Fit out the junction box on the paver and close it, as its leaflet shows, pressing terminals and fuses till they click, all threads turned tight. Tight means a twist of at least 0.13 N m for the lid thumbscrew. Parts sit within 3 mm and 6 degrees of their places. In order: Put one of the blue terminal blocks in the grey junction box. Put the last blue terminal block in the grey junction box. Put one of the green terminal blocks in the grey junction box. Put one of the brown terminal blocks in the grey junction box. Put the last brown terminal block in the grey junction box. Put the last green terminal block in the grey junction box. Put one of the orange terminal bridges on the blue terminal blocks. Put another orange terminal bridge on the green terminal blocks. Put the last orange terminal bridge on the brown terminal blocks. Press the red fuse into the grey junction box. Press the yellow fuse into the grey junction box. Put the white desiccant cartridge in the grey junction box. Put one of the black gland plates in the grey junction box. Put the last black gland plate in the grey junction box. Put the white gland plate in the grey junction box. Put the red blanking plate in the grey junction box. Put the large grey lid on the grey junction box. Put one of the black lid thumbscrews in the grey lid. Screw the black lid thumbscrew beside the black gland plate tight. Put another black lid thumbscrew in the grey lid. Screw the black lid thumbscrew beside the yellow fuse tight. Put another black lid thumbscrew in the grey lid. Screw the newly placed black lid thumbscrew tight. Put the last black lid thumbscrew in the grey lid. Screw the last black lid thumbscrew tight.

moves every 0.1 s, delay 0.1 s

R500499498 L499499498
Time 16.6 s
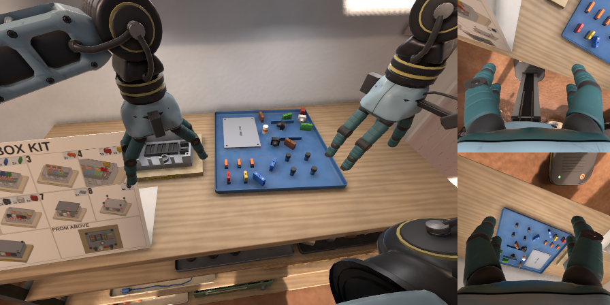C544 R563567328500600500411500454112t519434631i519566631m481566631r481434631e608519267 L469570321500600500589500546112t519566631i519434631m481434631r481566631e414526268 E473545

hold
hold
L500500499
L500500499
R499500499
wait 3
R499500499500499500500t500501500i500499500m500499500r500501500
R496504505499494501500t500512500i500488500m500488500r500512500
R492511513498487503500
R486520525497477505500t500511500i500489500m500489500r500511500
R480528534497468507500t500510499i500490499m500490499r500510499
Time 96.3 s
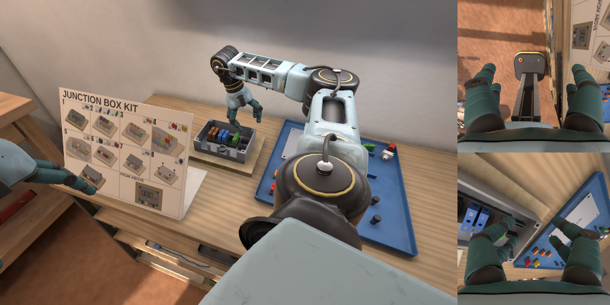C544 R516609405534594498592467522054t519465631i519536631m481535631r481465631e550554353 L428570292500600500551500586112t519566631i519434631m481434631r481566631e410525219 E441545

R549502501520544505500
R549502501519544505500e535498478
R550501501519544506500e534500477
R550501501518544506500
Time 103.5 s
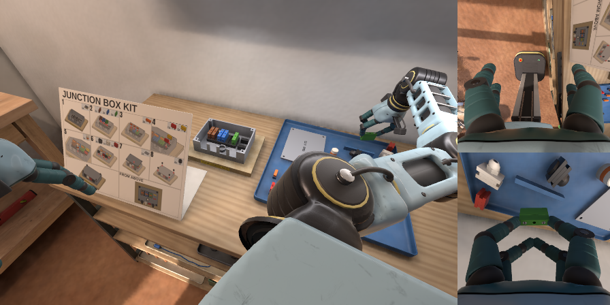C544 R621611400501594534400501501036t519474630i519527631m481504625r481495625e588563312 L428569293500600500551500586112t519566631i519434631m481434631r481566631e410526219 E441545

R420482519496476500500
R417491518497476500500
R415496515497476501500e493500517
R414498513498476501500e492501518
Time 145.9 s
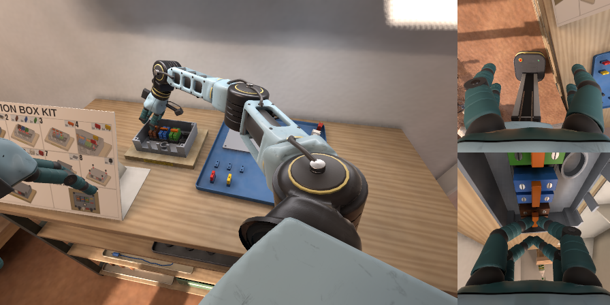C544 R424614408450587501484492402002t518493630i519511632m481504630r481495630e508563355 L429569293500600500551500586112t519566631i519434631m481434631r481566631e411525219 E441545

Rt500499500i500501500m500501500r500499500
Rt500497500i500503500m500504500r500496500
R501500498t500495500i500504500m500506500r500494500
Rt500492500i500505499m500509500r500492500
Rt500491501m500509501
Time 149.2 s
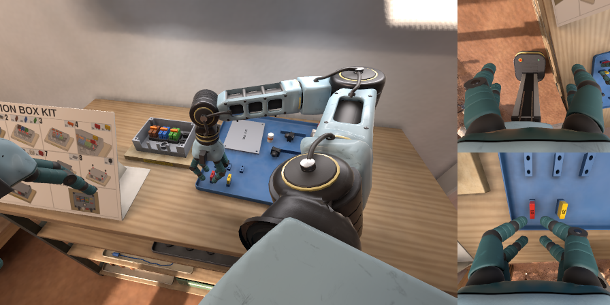C544 R484619353499600495597500477018t518483631i519517631m481518631r481482631e560551348 L428569293500600500551500586112t519566631i519434631m481434631r481566631e411525219 E441545

R498519501
R499518500500500501500
R500513499
hold
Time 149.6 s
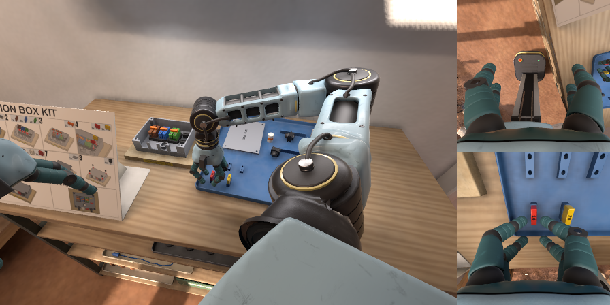C544 R483625353499600495597500477018t518483631i519517631m481518631r481482631e559552349 L428569293500600500551500586112t519566631i519434631m481434631r481566631e411525219 E441545

hold
Rt500505500i500496500m500495500r500504500
hold
Rt500506500i500496500r500504500
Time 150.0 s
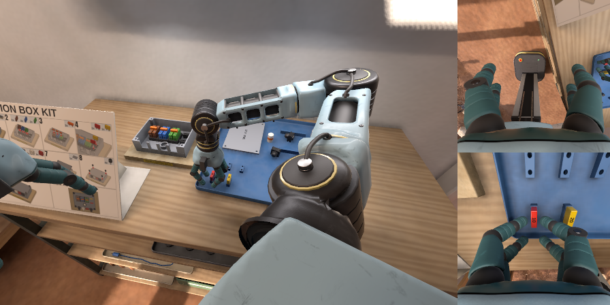C544 R483626354498600495597501477015t518485631i519516631m481516631r481484631e558553349 L428569293500600500551500586112t519566631i519434631m481434631r481566631e411525219 E441545

Rt500506500i500496500m500495500r500504500
Rt500506500i500496500m500495500r500504500
Rt500506500i500496500m500495500r500504500
Rt500500499i500501500m500495500r500504500
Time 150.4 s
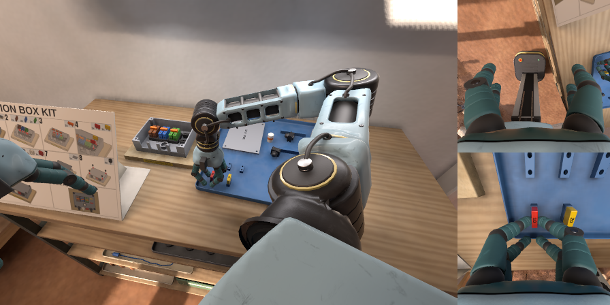C544 R483626354498600495597501477006t518491632i519513631m481510631r481488631e559553349 L428569293500600500551500586112t519566631i519434631m481434631r481566631e411525219 E441545

Rm500495500r500504500
Rt500499499m500496500r500504500
Rm500497500r500504501
Ri500499500m500499500r500503500
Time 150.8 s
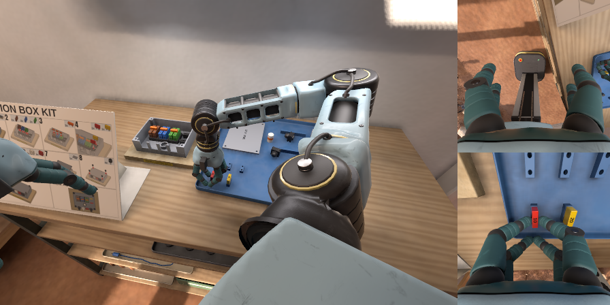C544 R483626353498600495597501477008t518490631i519514631m481506631r481492631e559553349 L428569293500600500551500586112t519566631i519434631m481434631r481566631e411525219 E441545

Rt500512494i500480491m500481489r500518490
Rt500524486i500464477m500465474r500533475
Rt500531478i500456464m500457460r500542461
Rt500530479i500458465r500540463
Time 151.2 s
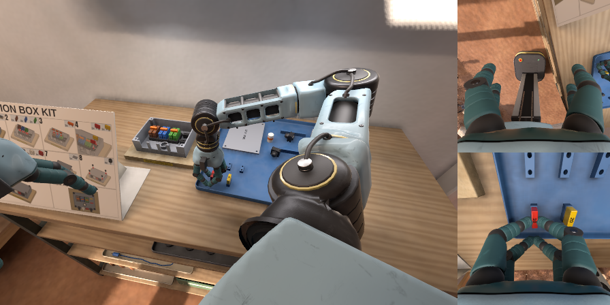C544 R483626354498600495597501477002t518492630i519511630m481504631r481495630e559553349 L428569293500600500551500586112t519566631i519434631m481434631r481566631e411525219 E441545

Rt500529480
Rt500528481
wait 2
R500491498
R500482499
R499469501500498500500
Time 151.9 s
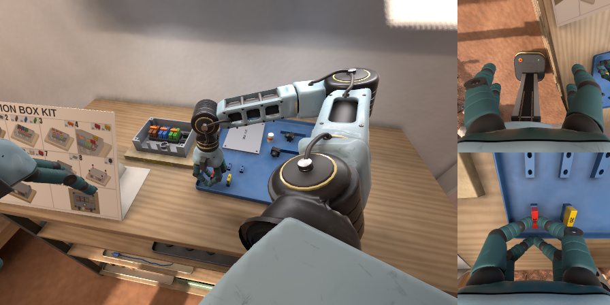C544 R483626353498600495597501477002t518493629i519511630m481504630r481495630e559552349 L428569293500600500551500586112t519566631i519434631m481434631r481566631e411525219 E441545

R497459504500494500500
R494456510501482500500
R491458517501470500500
R486465526502460500500
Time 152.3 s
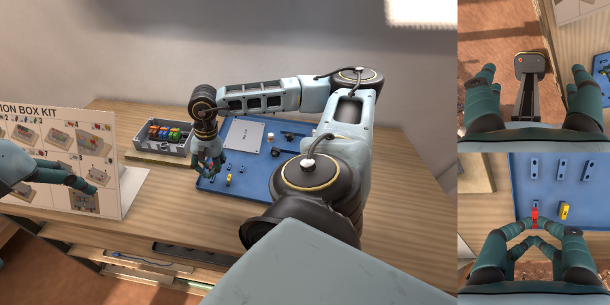C544 R483615355498600495599501483002t518493629i519511630m481504630r481495630e559551349 L428569293500600500551500586112t519566631i519434631m481434631r481566631e411525219 E441545

R482472532501454500500
R480480537501452500500
R478487540501452500500
R477493542501452500500e464508514
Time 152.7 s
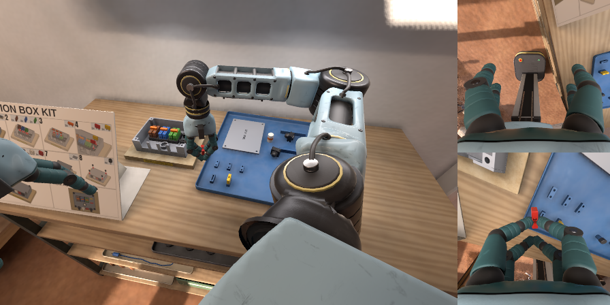C544 R478606364501600495596501527002t518493629i519511630m481504630r481495630e553553352 L428569293500600500551500586112t519566631i519434631m481434631r481566631e411525219 E441545

R475496544502452500500e461507513
R475499545502452500500e458505512
R474501546502452499500
R475504545501453499500
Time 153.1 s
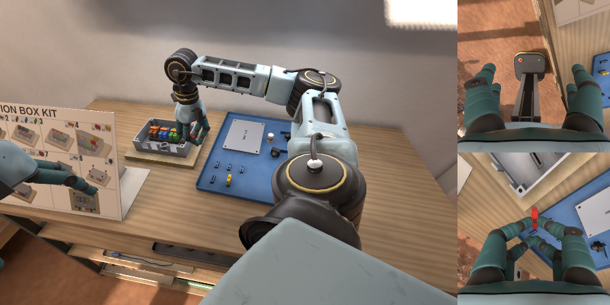C544 R470604377503600496571501571002t518493629i519511630m481504630r481495630e542556356 L429570293500600500551500586112t519566631i519434631m481434631r481566631e411525219 E441545

R476508542501456499500
R482513532501465500500
R488517521501475500500
R494515511
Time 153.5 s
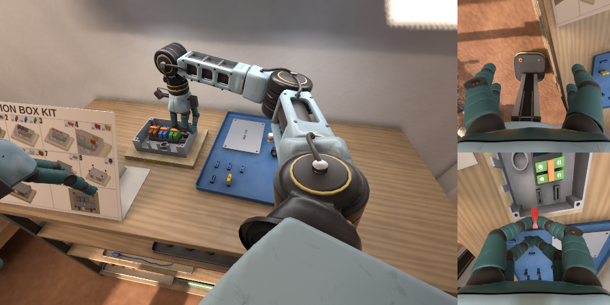C544 R463606391505600497531501595002t518493629i519511630m481504630r481495630e529558357 L429570292500600500551500586112t519566631i519434631m481434631r481566631e411525218 E441545

R498511505502493500500
R500506501
hold
hold
